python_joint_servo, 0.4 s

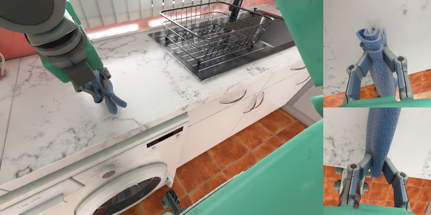R joints 125 11 79 112 -79 -86 94, 407 -29 1040, 34 -14 -93, 2 -99 15, 17. L joints 114 2 73 62 -57 -81 56, 573 -27 1038, 0 -15 -99, 1 -99 15, 17. Torso joints 259. Base. Camera 112 -38 1259, 57 -32 -76, -48 -88 0
right.servo_j([2.177, 0.196, 1.386, 1.962, -1.374, -1.493, 1.647])
right.gripper.move(0.017)
left.servo_j([1.989, 0.031, 1.281, 1.079, -0.992, -1.417, 0.985])
left.gripper.move(0.017)
torso.move(0.259)
base.move(0.000, 0.000, 0.000)

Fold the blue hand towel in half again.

right.servo_j([2.178, 0.194, 1.386, 1.961, -1.372, -1.495, 1.647])
right.gripper.move(0.009)
left.servo_j([1.989, 0.034, 1.282, 1.082, -0.992, -1.412, 0.985])
left.gripper.move(0.009)
